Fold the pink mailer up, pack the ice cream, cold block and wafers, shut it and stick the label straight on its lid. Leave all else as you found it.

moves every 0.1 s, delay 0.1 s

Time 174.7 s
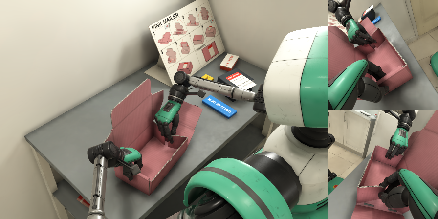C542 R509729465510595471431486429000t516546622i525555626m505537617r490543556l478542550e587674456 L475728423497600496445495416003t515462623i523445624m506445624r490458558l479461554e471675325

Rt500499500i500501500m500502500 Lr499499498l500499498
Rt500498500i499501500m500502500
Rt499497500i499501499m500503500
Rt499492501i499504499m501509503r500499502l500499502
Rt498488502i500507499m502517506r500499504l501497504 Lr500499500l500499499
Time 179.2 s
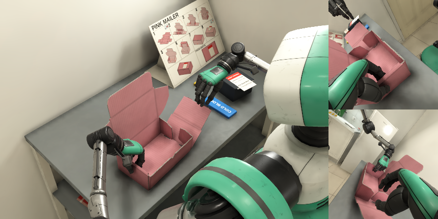C542 R541702487466588468433453442027t515526625i524568625m507568625r490540566l479539560e628674460 L475729430491599493426489434003t517463624i523444624m507446624r490457556l478459551e471674339

R512511516498499504500 L500514500493500507500
R509515513 L499515500494500506500t505458474m498518489
R505512508 L499516500494500505500
L499516499495500505500
L498516499
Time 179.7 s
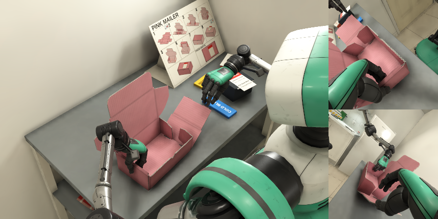C542 R546707492462586466436450442027t515526625i524568625m507568625r490540566l479539560e626674460 L476729430482597485427477435003t517465624i522447623m506448623r490457556l478459551e472673343

hold
R497501502500500500500
hold
L497515498498500501500
L497513498500500499500
L497509497504500494500
R498500502 L497504497507501491500
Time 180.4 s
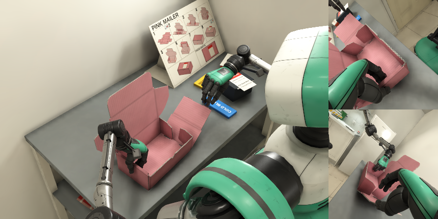C542 R546707492462586467436450442027t515526625i524568625m507568625r490540566l479539560e626674460 L476729430483597486427478435003t517465624i522447623m506448623r490457556l478459551e471674342

L498500497508504490500
L498499497506506492500
L500500498503508496500
R501500500 L501500499501508499500t504458475i497520490
L501500500500507500500
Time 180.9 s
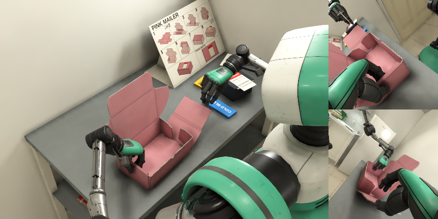C542 R545707492463586466436450442027t515526625i524568625m507568625r490540566l479539560e626674460 L476729430495600496420493441002t518463623i523444624m506447623r490457556l478459551e472675340

L500500500500501500500t501477491i499511496m500509495
L499501500500491500500t500501500i501500500m500501500
L499501499500487500500t500501500i501499500m500499500
L499502499500491501500t500501500i501498500m499498500
L500506499t500501499
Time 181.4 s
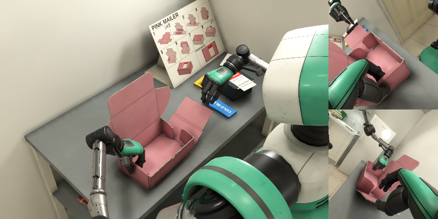C542 R545707492462586466436450442027t515526625i524568625m507568625r490540566l479539560e626674460 L476729430495600496424494435007t518466624i522443624m506446624r490457556l478459551e472675337

L500510500
L500513500
L500514499t497500501i501498501m501498501r500503511l501502509
L499516498499500499500t498494499i500501500m501500500r500503511l501502508
L499518498t499486496i499504499m501503499r500502508l501501505e501502502
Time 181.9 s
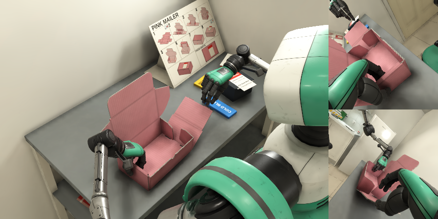C542 R546707492462586467436450442027t515526625i524568625m507568625r490540566l479539560e626674460 L476732430494600496425493434014t517471625i524440625m506443624r490458558l478460555e473677338

L499511501t502480494i499507498m500506498r500499498l501499498
L500507501t501486496i499504499m500504499r500500497
L500505500t502479492i499509497m499508496r500500497
L500505499t504465482i497515493m499514492r500500497l500500498
L500504499t505460477i497518491m499516490l500500498
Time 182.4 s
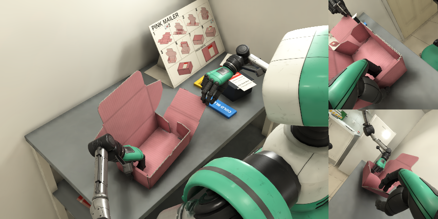C542 R545707492462586467436450442027t515526625i524568625m507568625r490540566l479539560e626674460 L476736430495600495425493434005t517465623i523444624m506447623r490458561l479460555e473677338

Lt505459476i497518491r500499497
Ll500499498
Ll500499498
L500503500500499500500m501516491r500500498l500499498
hold
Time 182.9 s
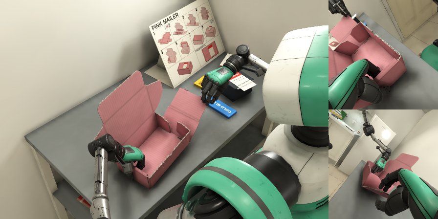C542 R545707492462586467436450442027t515526625i524568625m507568625r490540566l479539560e626674460 L476736430495600495425493434003t517464623i519445623m504447623r490456559l478459552e473677338

hold
L500503499501499499500t502468485i501514494m500513493r500500499
L500503499501499498500t500488496i501504498m500504498
L500501499t500501500i500499500m499500500r500501500
L500499498500500499500m497500500r500501500
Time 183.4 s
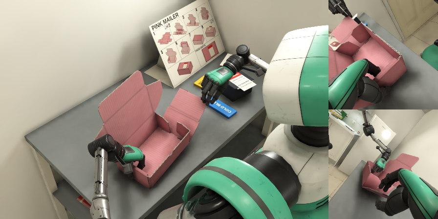C542 R545707492462586466436450442027t515526625i524568625m507568625r490540566l479539560e626674460 L476736430496600496425494434004t518465623i520445623m507447623r490456558l478459552e473677338

L500496499
R500496499 L500493500
R500480493 L500490501t499497499
R498465485500501500500 L500489500t497497500i504496501m501498501r500503507l501502508
R489467471500505500500e526497493 L500488499t497492498i504498500m501500500r500503505l501502506
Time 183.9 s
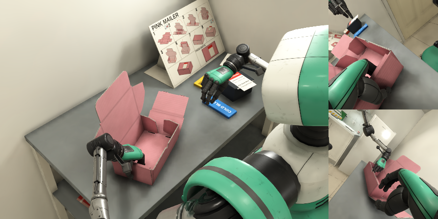C542 R545702491462586467435450442027t515526625i524568625m507568625r490540566l479539560e629673460 L476734430496600496425495434008t519467624i519443624m505447623r490456559l478459552e472676337

R480481458500510501500t500504500i500497500m500497500 L500488499t498487496i503502499m501502499r500502501l501501502
R474492451499515502500t500506500i500495500m500495500 L500490500t499489497i500506499r500500497
R472496450499519502500i500495500 L500494500t499487496i499508498m500504498
R472497450499521502500t500505500i500494500m500495500 Lt501474489i498515494m499510495r500500497l500499498
R472497451500521503500t500505500i500495500m500495500 Lt504461478i497521490m499516491l500499498
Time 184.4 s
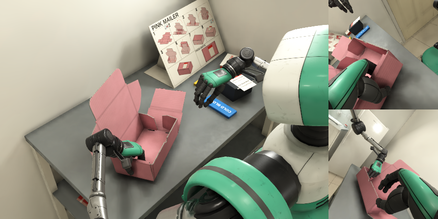C542 R534694470455586476424449459017t515531625i524563626m507563625r490540566l479539560e644675451 L476729429496600496425495434006t518465624i523441625m506448623r490458561l479460555e471675337

R471498451500521503500t500505500i500494500m500495500e518497490 L500500500t504461477i497521490r500499497
R469501453500521503500t500505500i500494500m500495500e509497496 L500500500501500500500t504460476i497522489m500515491l500499498
R469504458499519503500t500505500i500494500m500495500e498505497 Lt503460477r500499497l500499498
R470506463499517504500t500505500i500494500m500495500e487521490 L500500500
R469509466500517503500t500505500i500495500m500495500 Lt501462478
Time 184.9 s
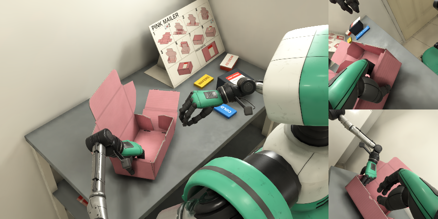C542 R519695448447585493416447487002t515538625i524554626m507556625r490540566l479539560e646678448 L476729429496600497425495434001t521462623i519441624m505450622r490457558l478458552e471675337

R465513466500518503500t500505499i499496499m500497499
R462515466500520503500t502519492i497489495m499491495r500500498l500500498 Li501523489r500500498l500500499
R460517464500522502500t505534482i495483492m498484491r500500497l500500497
R460517464500521501500t505532483r500500497l501500497e451536413
R459517463500517501500t503522490i497489495m499490495r500500497l501500497e455519434 Lt498463478i497524488m500512492
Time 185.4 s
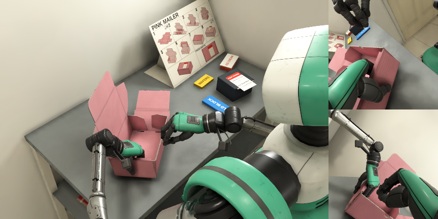C542 R501701431444582509419443515000t515546623i524549625m506550624r490540564l479540558e625703414 L476729430496600497425495434001t523462623i523441624m505452622r490457557l478458551e471675337

R465514468501512501500t502512494i497494497m499495497r500500497e466508461
R480509481t501503498i499499499m499499499r500500497l500500498e480503482
R493503494t501499499i499500500m499501500r500500497l500500498e493501494
Rm500501501l500500498e499500499
Rr500501499l500501498 Lt497462478i496524488m500511493
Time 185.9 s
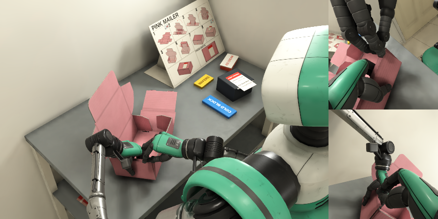C542 R490706421445582518422442525000t515544623i525551625m505552624r490540560l479540554e617705404 L476730429496600496425495434001t523462623i523441624m505452622r490457557l478458551e471675337

Rr499502500l500501500
Rm500499500
R500500499
Rr500500501 L501499499t495463478m499511493
hold
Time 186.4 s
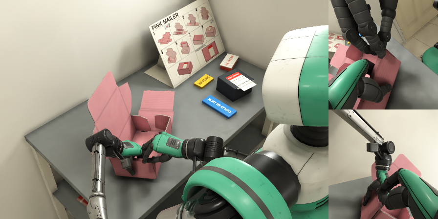C542 R490706421445582518422442525000t515543623i524551625m506551625r490541560l478541554e617705403 L476729429496600497425495434001t523462623i522441624m506451622r490457556l478458551e471675337

hold
Rl500499501 L500500499
Rm500499500 Li497525488m499510494
Rm500499499
R507495505499500497500t501499500i500502500m501502499r500500501l501500501e503499518 L500502500
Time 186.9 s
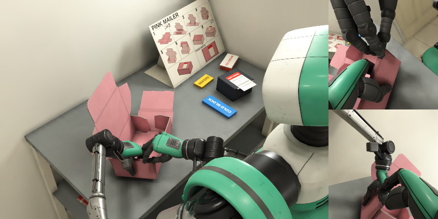C542 R490706421445582518422442525000t515543623i524551625m506551625r490541560l478540555e617705403 L476729429496600497425495434001t523462623i522441624m505452622r490457556l478458551e471675336

R516491513498499494500t501490501i501510501m501510500r500500502l501500502e506496534 L501506500t495463478i498525487m501512492
R519491521498499492500t501483501i500512500m501516501l501499504e507494538 L501509501
R517495526497498491500t500483501i500517500m500515501r500500502l500499504 L501509501
R513499528497498491500r500500502l500499502 L500508500
R510503530497498491500i500507500r500500502l500500501 L499508499t495467483i499522490m500510494
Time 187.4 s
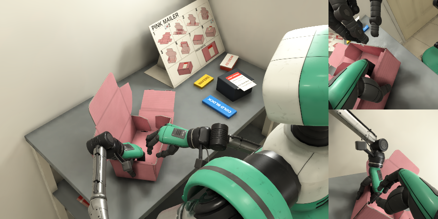C542 R497703430455588514416452525024t516527624i524565626m507567625r490541563l479539559e619703420 L476733429496600497425495434001t522462623i521442624m505452622r490457556l478458551e472676337

R508505530498499491500t499499500i499501500r500500502 L499506500t496486495i500509497m500504498
R507506531498499491500 L500504500t499500500i500499500m499500500
R507506531497499491500 Lt499501500m498499500
R507506531497498491500r500499501 Lt499501499i499498499m500498500
R507505530497498491500 L500497500t499501499i499498500m500497500
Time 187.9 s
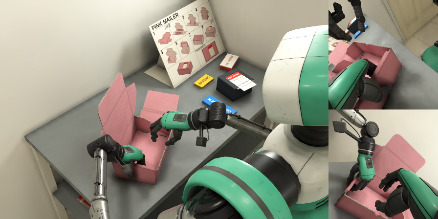C542 R502706445468594509409467525029t515524624i524568626m506569625r490541565l478539559e618698432 L476735429496600497425495434005t523465624i521440624m504450622r490457556l478458551e473677337

R508505530498498491500 L500494500t499501499i499498500
R508505530498499492500 L500491500500498500500t497509501i501490501m499486502r500501502l500501501
R507506531498499492500 L501491500500496500500t494512501i502486501m500481502r500502506l501502505
R507506530497499491500 L500491499501488499500t492512501i502486500m502483502r500501505l501501504
R507506529497498491500 L500491499502479498500t492508501i503490500m502493502r500501503l501501506
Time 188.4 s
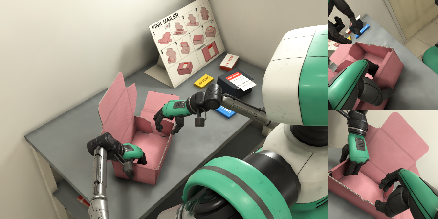C542 R506710460483598504404482523029t515524624i523568626m506569625r490540566l478539559e616693442 L476732429496600497428495431030t519475624i521427625m504434624r490459559l478460553e472676335

R505503520 L500492499503474498500t494501500i504495500m502498501r500501506l500501505
R503501509500500498500 L501492499503473498500t500489499i502504500m501503500r500501504
L501492499503472498500t502486498i500507500m500504499r500500502l500500501
L501492499503473498500i499508499m500505498r500500498l501499498
L501494500503481498500m500506498
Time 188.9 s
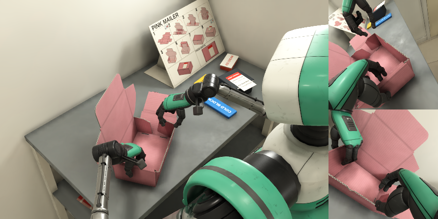C542 R508711467489599502403489522029t515524624i523568626m506569625r490540566l478539559e615691445 L477728429500600501466501406031t514473624i524426625m506430625r490459565l478461559e472677323

Lt500491498i499504500m500507498r500500498
L500499500500498500500t500491498m499507498r500499498l500500498
Lt500490498i499504500m499508498r500499498
Lt501488497i500504499m500507498r500500497l500500498
Lm500506498r500500497l500499498
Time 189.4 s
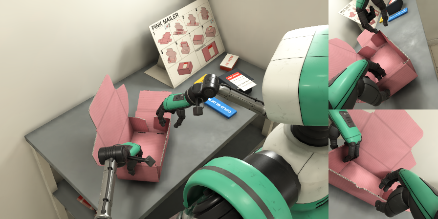C542 R508711467489599502403489522029t515524624i523568626m506569625r490540566l478539559e615691445 L477726429501600503478504403025t514471624i523430625m506432625r490459561l479460555e473677322

Lt501493499i500502500m500505499l501499498
Ri500499500m500499500 Lt500495499i500499500m500504499r500499497l501499498
R500497488500497504500t500504500i500494500m500495500 L501501498501498500500t500497499m500503499l500499498
R499494468501492511500 L502503494501494500500t500498499i500498500m500502499r500499500l500500499
R499492452501489516500t500504500i500494500m500495500 L502504492502493499500t500491498i500503500m499508498r500500502l500501501
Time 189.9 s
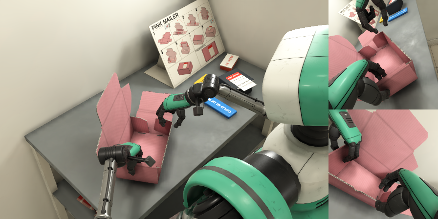C542 R507711464486599502403486520025t515526624i524565626m506566625r490540566l478539559e618692443 L477727429501600504479504402025t514471624i523430625m507431625r490458557l479459552e473677320

R499491446501489518500t500504500i500494500m500495500 L502502494504496499500t502480494i499509498m499513495
R498492446501489518500i500494500m500495500 L500502497504499499500t502478493m499514495
R494496448501488518500t500503501i500494500m500495500 L500502499504500500500t503478493i499509498m500514495
R486504453501488518500t500503501i500494500m500495500 Lt502478492i499509498m500515494
R478514459501488518500t500504500i500494500m500495500 Lt502477491
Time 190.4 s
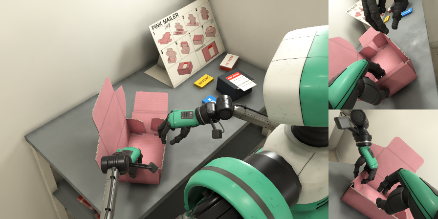C542 R505707437456590499410456500011t515531625i524557626m506559625r490540566l478539559e629696432 L477728427501599510484510402020t514468624i523433625m506434625r490458559l479460553e474678316

R475518468500491514500t500506500i500495500m500495500 Lt502475491i499510497m499515494
R476517478t500507499i500496499m500494499 Lt502474490i499510497m499516493
R483511487t500506500m500496500 L499502500
Rt500506500m500497500 Lt503472489i499511497r500500499l500499500
R499501499t500505500 L500503500
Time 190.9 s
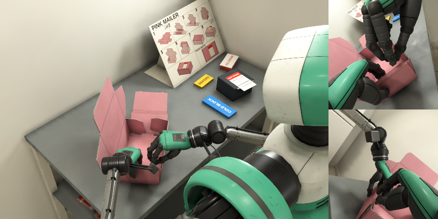C542 R494714425443582494418443492000t515539625i524550625m506551625r490540566l478539559e624699429 L477728427501599510484510402019t514468624i523434624m506434625r490458559l479460553e474678316

R500500500t500507497i499497499m500496498 Lt503470487i499512496m499517492
Rt502520491i497490496m499490494r500501498l500501498
Rt501511496i498494498m499494497r500500497l501501497 Lt503469486i499513496m499518492l500500499
Rt500503499i500498499m499499499r500500497 Lt503468486m499519492
Rr500500497l501501498 Lt503467485i498514496m499519491r499500499
Rr500500497l500500498 Lt503466484i498514495
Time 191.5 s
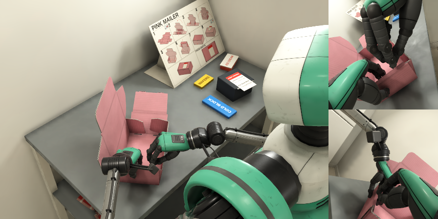C542 R494714424443582494418443492000t515542624i524550625m506550625r490540563l479540557e624699428 L477729427501599510484510402018t514468624i524434624m507435625r490458558l478459553e474678316

R500500501l500500498 Lt503465483m498520490
R500500502i499498500r500501498
Lt504464482i498515495m499521490
Rr500501500
Ri499498499 Lt505462481i498517494m500522489r500500499l501499499
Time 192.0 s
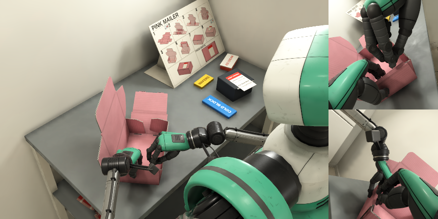C542 R494714425443582494418443492000t515542624i524550626m506550625r490541560l479540555e624699429 L477729427501599510484510402018t514467624i523434624m507435625r489458557l478459552e474678316

L500501500
Lt502471488i499512496m498517493
R500504501 L500501501t501491497i500504499m500505498r500500501l500501501
R500508502 L500501502t501501500i500499500m501499500r500500501
R500510502 Lt500501500i500499500m501499500
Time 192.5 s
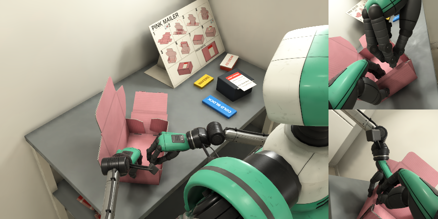C542 R494715425443582494418443492000t515542624i524550625m506550625r490541560l479540555e624699429 L477729427501599510484510402021t514469624i523433625m507434625r490458557l478459552e474678316

R500508501 Li500499500m501499500
R500506501 Lt500499500
R500507500t501512496i498494498m500494498l500500501
R500508500t504527486i496485493m499486492l501500500 Lt500498499
R499509500t506539474i493477487m498479486r500501498l500501499 L500501501
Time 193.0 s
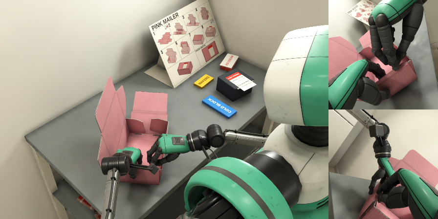C542 R494717425443582494419442492000t515546623i523551626m506550625r490541560l479540555e625699429 L477729427501599510484510402024t514471624i523432625m508432625r490458557l478459552e474678316

R499509500i494476487m498479486l500501498 Lt500497499
R499508500t505529482i498480490m498484490r500501497l500500498
R499507500t503520488i497486494m498488493r499501497l500501498 Lt502497499i501500500m498503499r500502508l501502507
Rt506533476i494479488m497481487l500501498 Lt502492499i500502500m498505499r500502506l501501505
Rr499501498l500501498 Lt502487497i500504499m498507498r500501502l501500501
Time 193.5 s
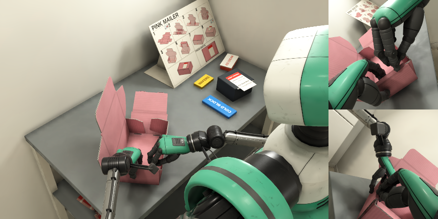C542 R494718426442581494419442492000t517549621i527548625m508549624r490543557l478542552e625698430 L478728427501599510484510402024t514472624i523432625m507433625r490459561l478461557e474678316

Rt504533477i491481490 Lt502485496i499505499r500499498
Rt504528482i493481491m496482490 Lt501489497i500502499m500504498
Rt504525486i494483492m497484491 L499502501500500499500t501493498i500499500m500502499r500499497l500499498
Rt503520490i495485493m498487493r500500501l501500501 Lt501496499m501500500l500499498
R499504499t502515493i495488495m498489495r500499502l501499502 Lt500497499i500499501
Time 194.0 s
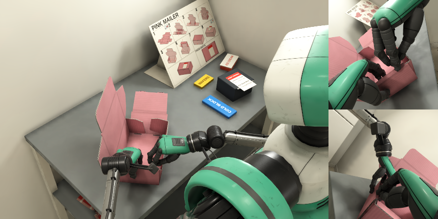C542 R494718426442581494419442492000t516549621i525548625m506549624r490543556l478542551e625698430 L478729427502599510484510402022t514470624i523433624m506434625r490458558l478459554e474678316

R500494499t501510496i496491496m499491496r500499503e499503495 Lt500496499m500501500
R502482503t501508497i498492497m499493497 Lt500494498i500501500
R510473517500502496500t501502499i500497498m499499498r500500502l501499502 L500501500t500494499
R517473535500504492500t500489501i500506500m500511500r500500504l501499504 Lt500489497i500504499m500505498r500500501
R517486548500506486500t500481502i500516501m501517501r500498506l500499503 L500500499t502475491i499511497m499512495
